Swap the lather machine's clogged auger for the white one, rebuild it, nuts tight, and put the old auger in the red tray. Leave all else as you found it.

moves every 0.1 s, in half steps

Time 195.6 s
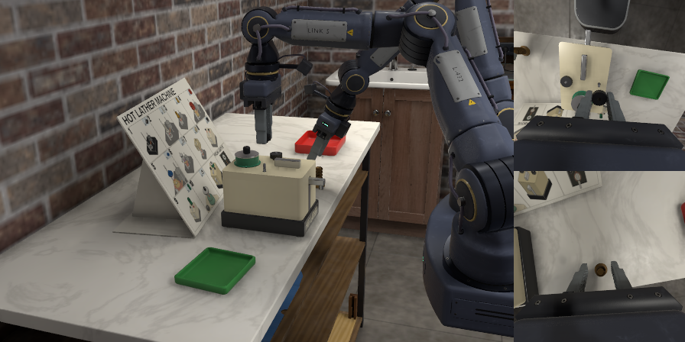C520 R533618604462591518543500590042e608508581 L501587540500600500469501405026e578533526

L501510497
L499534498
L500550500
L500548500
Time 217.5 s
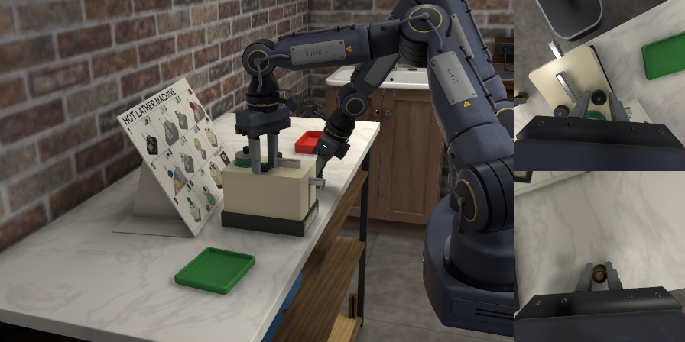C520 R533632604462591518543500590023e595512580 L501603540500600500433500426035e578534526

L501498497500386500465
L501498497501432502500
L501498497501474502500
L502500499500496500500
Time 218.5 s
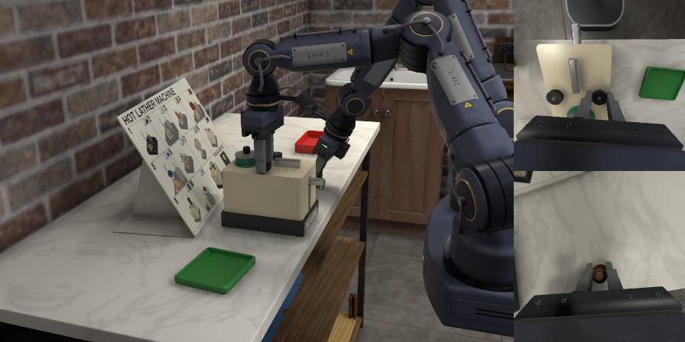C520 R533632604462591518543500590023e595512580 L501603540500600500449500414026e578537529

L501500497500612500500
L501500497500612500500e490476476
L500500496500612500500
L500500496500614500500
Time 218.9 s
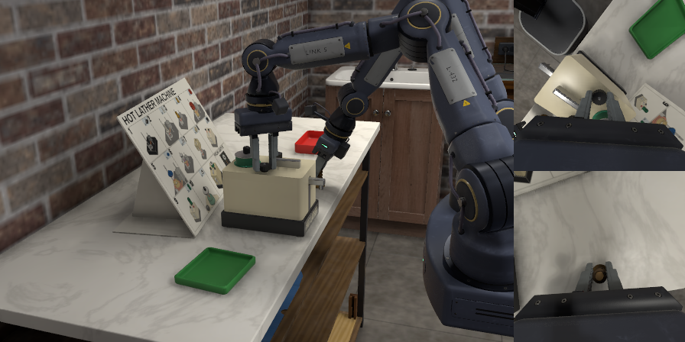C520 R533632604462591518543500590023e595512580 L501603540500600500402501480026e576531524

L500500496500614500500
L500500496500612500500e486478473
L500500496500612500500
L500500496500614500500
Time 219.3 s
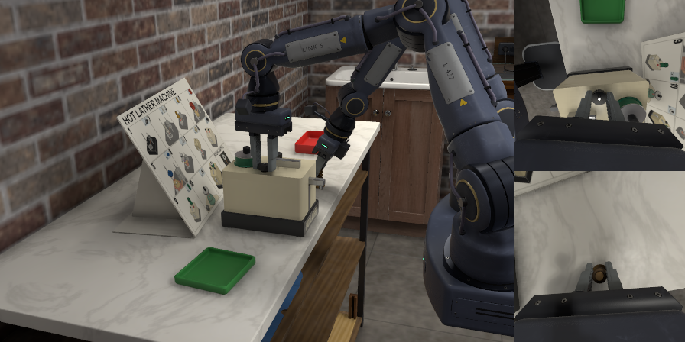C520 R533632604462591518543500590023e594512580 L501603540501600500420500560026e574525517

L500500496500614500500
L500500496500612500500e482484471
L500500496500612500500
L500500496500610500500
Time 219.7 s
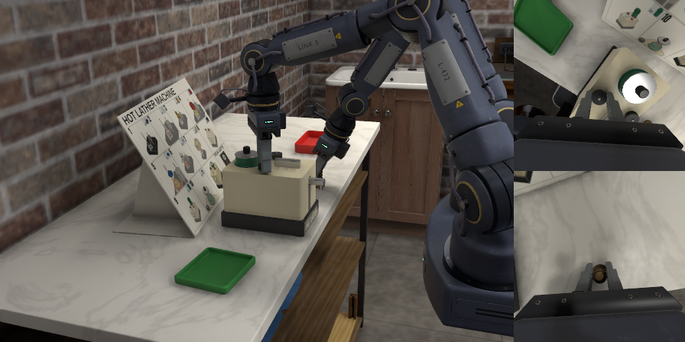C520 R533632604462591518543500590023e595512580 L501603540500600500491500600026e570521510

L500500496500614500500
L500500496500612500500e480490470
L500500496500612500500
L500500496500612500500
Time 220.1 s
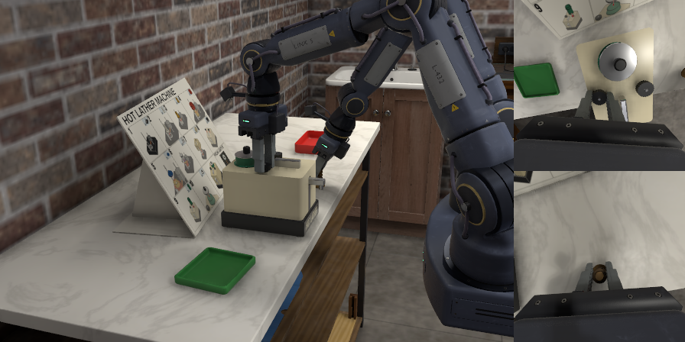C520 R533632604462591518543500590023e595512580 L501603540500600500568500573026e565518503

L500500496500612500500
L501500497500610500500e480496474
L501500497500612500500
L501500497500614500500
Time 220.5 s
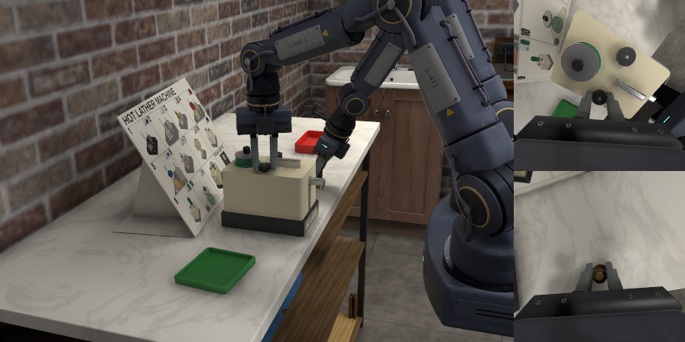C520 R533632604462591518543500590023e595512580 L501603540500600500600500499026e561517497

L501500497500612500500
L501500497500614500500e478500475
L501500497500614500500
L501500497500614500500
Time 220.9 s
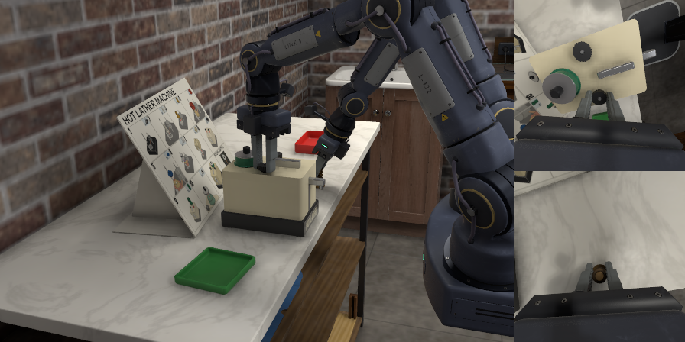C520 R533632604462591518543500590023e595512580 L501603540500600500566500425026e556517491

L501500497500614500500
L501500497500612500500e481506481
L501500497500596500500
L501500497500580500500
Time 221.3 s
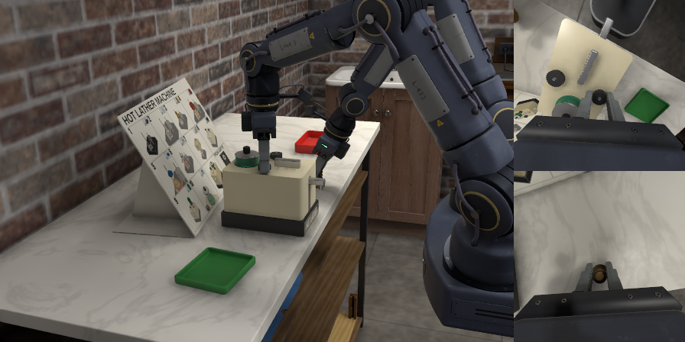C520 R533632604462591518543500590023e595512580 L501603540500600500496500400026e552518486

L501500497500564500500
L501500497500556500500
L501500497500546500500
L501500497500538500500
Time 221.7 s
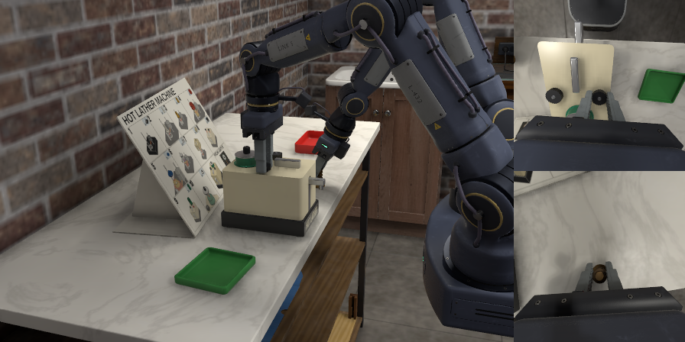C520 R533632604462591518543500590023e595512580 L501603540500600500459500409026e549519484

L501500497500534500500
L501500497500534500500
L501500497500532500500
L501500497500530500500
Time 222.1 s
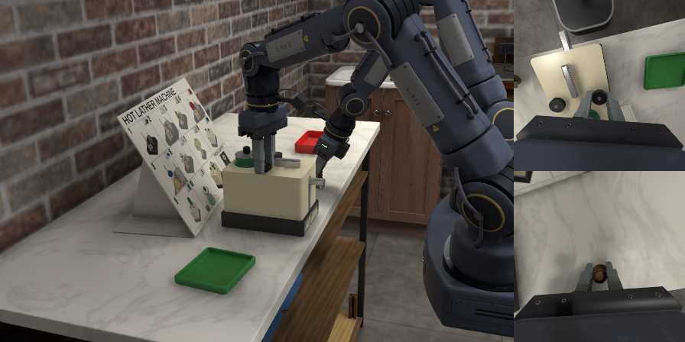C520 R533632604462591518543500590023e595512580 L501603540500600500438500422026e548519482

L501500497500524500500
L501500497500516500500
L501500497500514500500e488506490
L501500497500512500500e481510485
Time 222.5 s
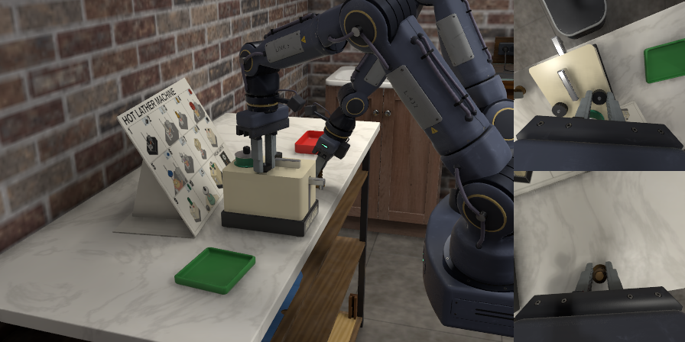C520 R533632604462591518543500590023e595512580 L501603541500600500429501430025e546520481

L501500497500512500500e477512483
L501500497500514500500e475514479
R502498499 L501498497500500500500e499500503
hold
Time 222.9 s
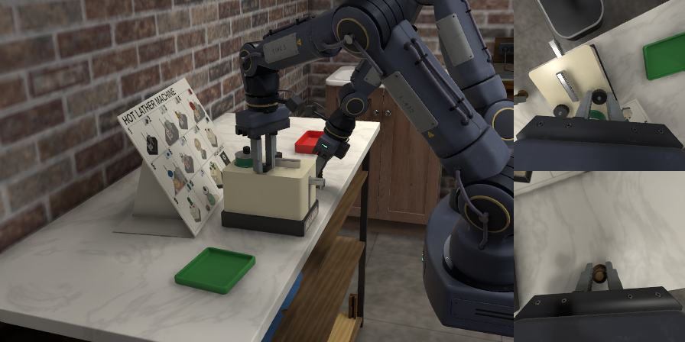C520 R533632604462591518543500590023e595512580 L501603541500600500426501433025e543521478

hold
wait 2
L501498497500498500514
R501498497
hold
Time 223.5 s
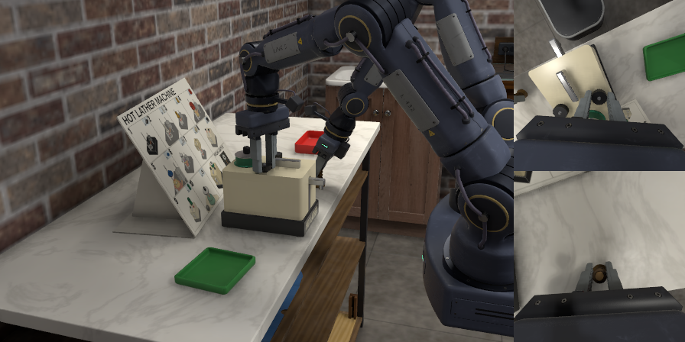C520 R533632604462591518543500590023e595512580 L501603540501600500426500432035e544521479

hold
hold
R502488499 L503482501
R502476499 L502458499500498500500
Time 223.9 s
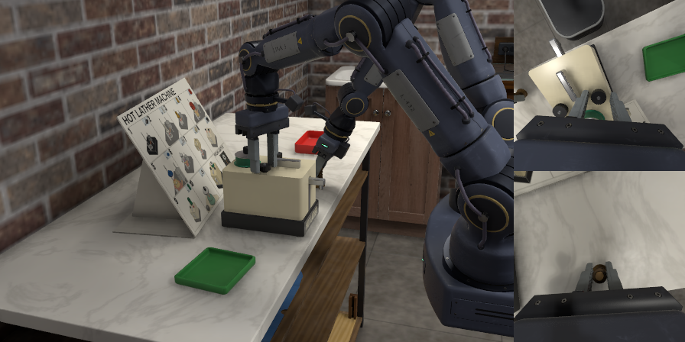C520 R533631604462591518543500590023e596512580 L501602540501600500427501432039e544521479

R501462497 L498448488500490500500
R502452499 L488456473500480500500
R502456512500502500500 L471466450500462500500
R505468531500506500500 L457470428500444500500
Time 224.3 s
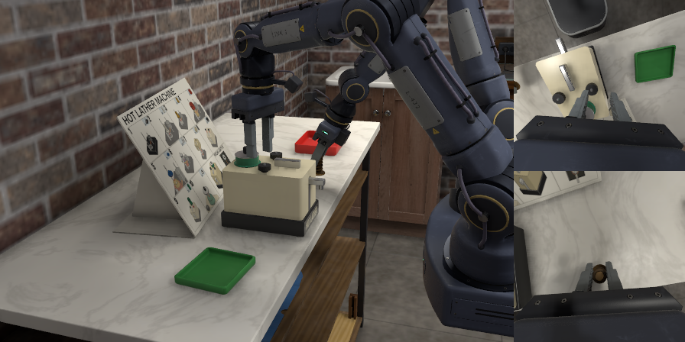C520 R533623605462591518544500590023e604509581 L498592535500600500438501422039e546518475

R510480562499512498500 L450470413500434500500
R514488590499518498500 L449470412500432500500
R515492605500520500500 L449470412500432500500
R516494611500522500500 L451472411498432501500
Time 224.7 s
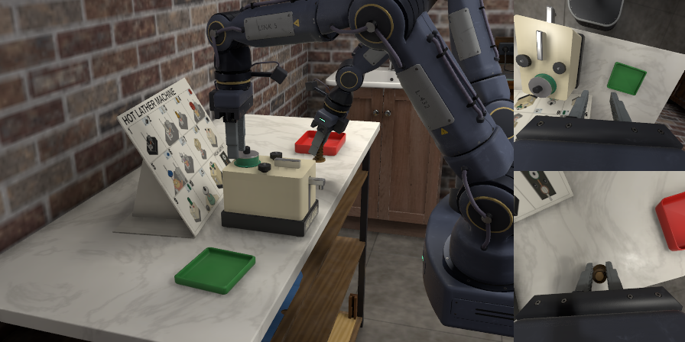C520 R535620623465591522554500584023e607511588 L486586516501600501484501401039e547517468

R517494613500522500500 L448470410498432501500
R517494609500520500500 L450470413500432500500
R515494610502520499500 L449472412500432500500
R516494611502522499500 L450472409498432501500
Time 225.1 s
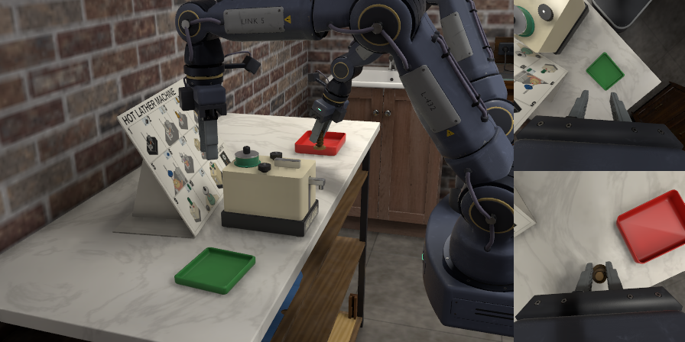C520 R538619647469591527566500575023e605515596 L475580497500600501535500406039e546518464

R516494611503522501500 L449472412498432501500
R517494613501522502500 L449470412500432500500
R517494609501520502500 L458476425500442500500
R517492609503520501500 L467482438498454501500
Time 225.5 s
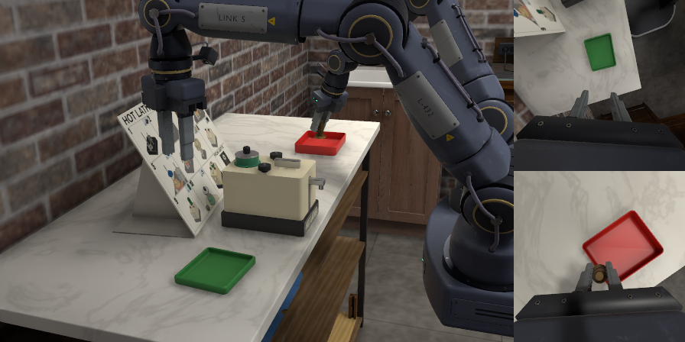C520 R541618672474591532577500563023e601521604 L464574479500600500575500434039e540522462

R515494594503518501500 L481488465498474501500
R512494575503514501500 L494494485500490500500
R508496545503510501500
R504496516
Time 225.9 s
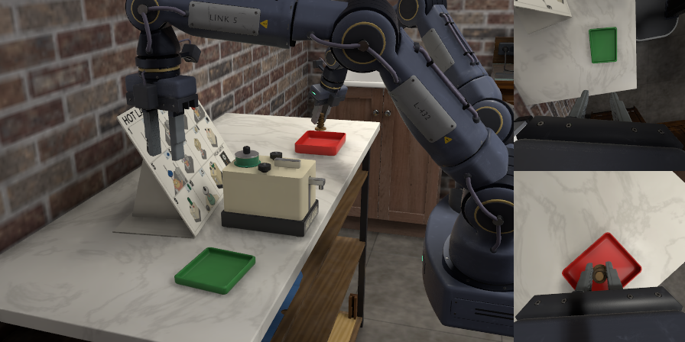C520 R544617688477591535584500555023e598528610 L461573475500600500583500443039e538524462

hold
R501498497
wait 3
L502500499
hold
hold
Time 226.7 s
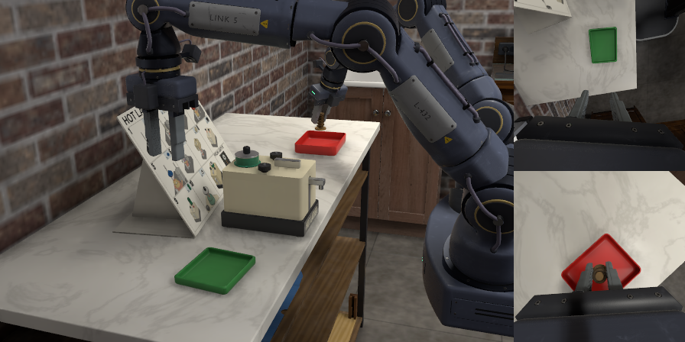C520 R544617688477590536584500554023e598528610 L461573475500600500582500443039e538524462

R502520499
R502544499
R501556497
R501550497
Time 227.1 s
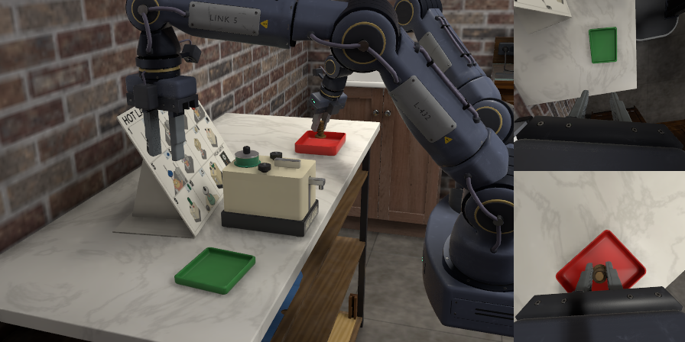C520 R543625688477591536584500554023e596531612 L461573475500600500582500443039e538524462

R502536499
R504524498498500501517
R501510497
R502502499
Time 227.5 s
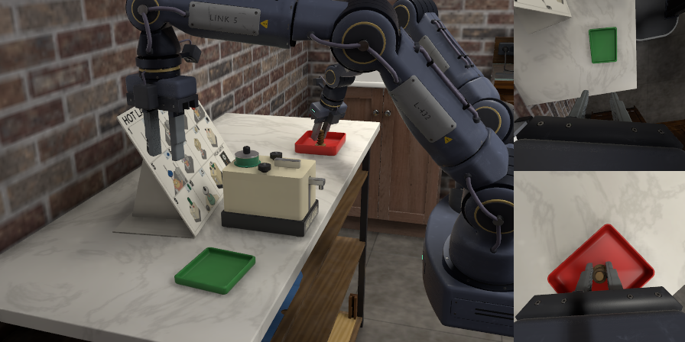C520 R544631688477591535584500554023e595533614 L461573475500600500582500443039e538524462

hold
hold
hold
hold
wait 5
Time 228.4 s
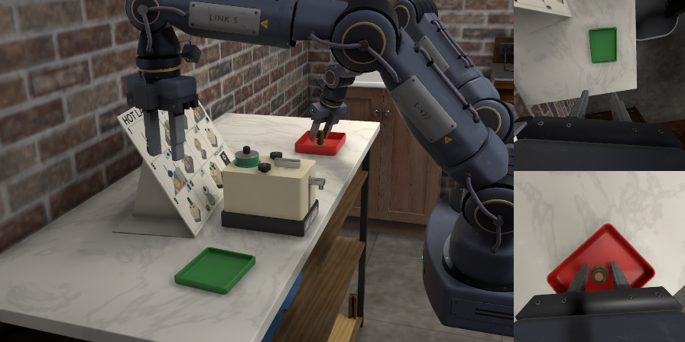C520 R544631688477591535584500554040e595533614 L461573475500600500582500443039e538524462

R502466499
R503434496
R510410485
R519406472
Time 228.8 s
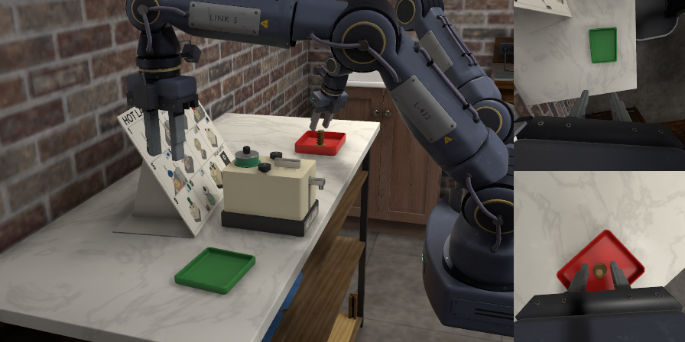C520 R544620687477591535584500554040e598528611 L461573475500600500582500443039e538524462

R530406455
R539422441
R537436442
R530454455
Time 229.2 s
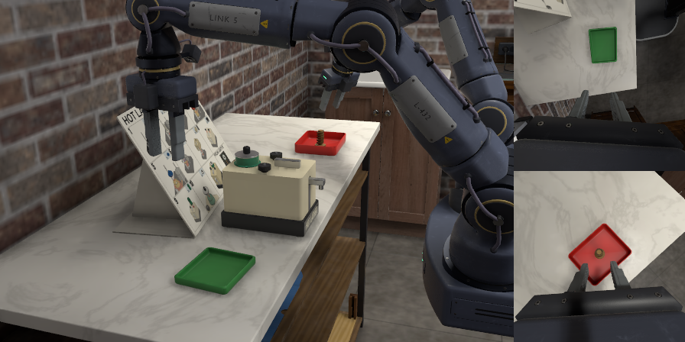C520 R551603677477590536584500554040e609516600 L462573475500600500582500443039e538524462

R516476475
hold
hold
hold
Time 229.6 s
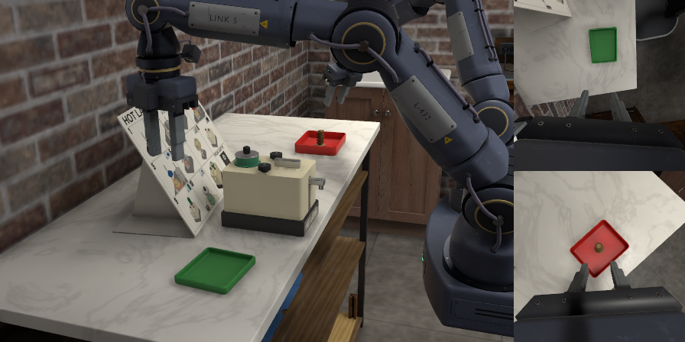C520 R553600674477591535584500554040e612514598 L461573475500600500582500443039e538524462

hold
hold
hold
hold
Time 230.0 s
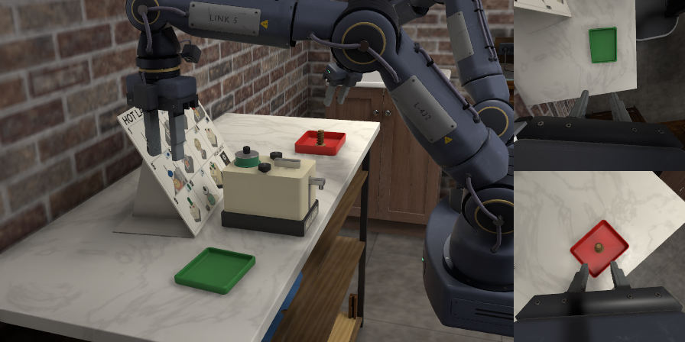C520 R553600674477591535584500554040e612514598 L461573475500600500582500443039e538524462

hold
hold
hold
hold
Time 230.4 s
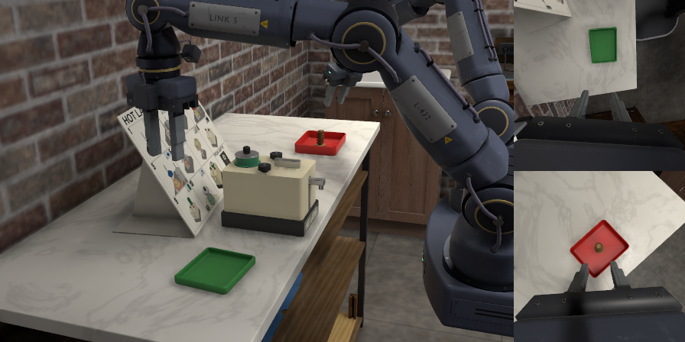C520 R553600674477591535584500554040e612514598 L461573475500600500582500443039e538524462

done
